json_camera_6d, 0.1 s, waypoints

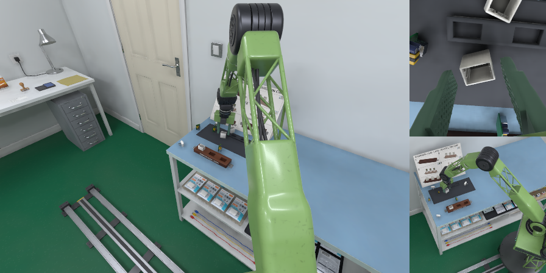R 112 -21 1122, 0 78 63, 96 18 -22, 50. Head -9 39. Camera 1525, 0 -78 -63
{"arm": {"position": [0.112, -0.021, 1.122], "rotation": [0.288, -0.601, 0.745, 0.958, 0.182, -0.223], "gripper": 0.050}, "head": [-0.161, 0.679]}

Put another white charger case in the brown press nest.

{"arm": {"position": [0.111, -0.012, 1.128], "rotation": [0.292, -0.609, 0.737, 0.956, 0.186, -0.225], "gripper": 0.050}, "head": [-0.165, 0.679]}
